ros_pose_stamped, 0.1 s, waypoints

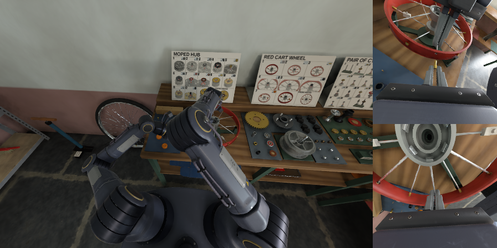R 480 -14 82, -15 25 -96, -86 -51 0, 2. L 442 56 62, 18 -75 -63, -86 -43 27, 8. Base. Head 5 52. Camera 48 8 679, 61 5 -79, 9 -100 0
right_pose: {position: {x: 0.4805, y: -0.0144, z: 0.0816}, orientation: {x: -0.858, y: 0.492, z: 0.128, w: 0.071}}
right_gripper: {position: 0.0018}
left_pose: {position: {x: 0.4419, y: 0.0556, z: 0.0618}, orientation: {x: 0.796, y: -0.426, z: 0.285, w: 0.320}}
left_gripper: {position: 0.0080}
base: {forward: 0.0000, left: 0.0000, turn_left: 0.000}
head: {pan: 0.087, tilt: 0.906}

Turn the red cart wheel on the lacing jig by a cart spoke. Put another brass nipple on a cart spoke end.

right_pose: {position: {x: 0.4797, y: -0.0136, z: 0.0813}, orientation: {x: -0.858, y: 0.492, z: 0.129, w: 0.072}}
right_gripper: {position: 0.0000}
left_pose: {position: {x: 0.4429, y: 0.0528, z: 0.0624}, orientation: {x: 0.797, y: -0.425, z: 0.285, w: 0.321}}
left_gripper: {position: 0.0005}
base: {forward: 0.0001, left: -0.0005, turn_left: 0.000}
head: {pan: 0.079, tilt: 0.905}
